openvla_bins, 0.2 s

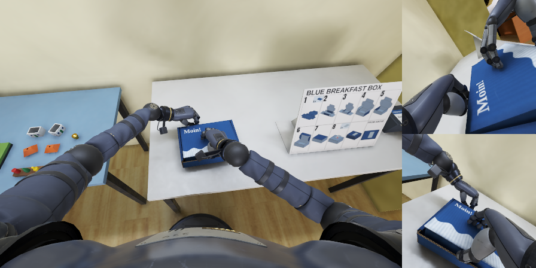R 22 52 702, -23 43 87, -22 -89 39, 71, tips 15 4 125, 21 88 126, 4 92 125, -13 90 121, -27 92 108. L -24 -40 815, 43 46 78, -85 50 18, 0, tips 14 -48 122, 21 -51 126, 2 -48 124, -13 -51 122, -28 -53 109. Base. Head 0 58. Camera 725, 0 -53 -85

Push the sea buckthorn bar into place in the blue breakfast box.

128 127 128 129 128 128 130 128 147 127 128 120 128 128 126 128 128 126 128 128 127 128 128 128 128 128 128 128 0 128 129 129 128 127 128 127 127 128 128 128 128 128 128 128 128 128 128 128 128
